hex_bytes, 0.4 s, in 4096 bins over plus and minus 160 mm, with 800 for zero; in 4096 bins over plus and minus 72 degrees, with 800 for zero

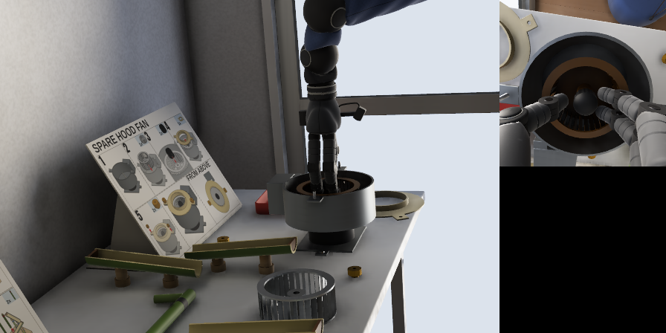R 120 486 1665, 0 100 0, -25 0 -97, 42, tips 0 -33 176, 15 31 178, -15 31 178. Base. Camera 1412, -2 26 97, 100 9 0

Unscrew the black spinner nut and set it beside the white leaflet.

81980B7FB7FB803C93B8B800800800800800800800800800800800800
